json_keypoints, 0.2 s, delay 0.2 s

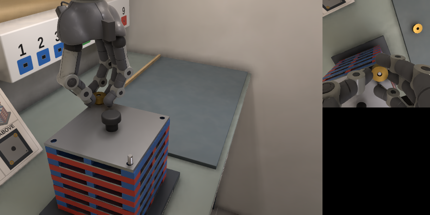R 645 196 200, -1 0 -100, -20 -98 0, 22, tips 0 -18 175, 30 7 174, 0 27 180, -30 7 174. Base. Camera 269 530 462, 47 -72 -51, -82 -57 4
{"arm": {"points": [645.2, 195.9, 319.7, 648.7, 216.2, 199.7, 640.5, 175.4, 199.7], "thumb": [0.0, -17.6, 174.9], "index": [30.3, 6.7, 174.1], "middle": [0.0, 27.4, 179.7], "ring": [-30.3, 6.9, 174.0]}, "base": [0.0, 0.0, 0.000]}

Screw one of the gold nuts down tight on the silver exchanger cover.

{"arm": {"points": [647.2, 192.1, 319.6, 651.8, 204.8, 199.6, 641.3, 179.7, 199.6], "thumb": [0.0, -3.1, 168.9], "index": [30.3, 7.7, 174.1], "middle": [0.0, 3.9, 172.2], "ring": [-30.3, 8.2, 174.8]}}
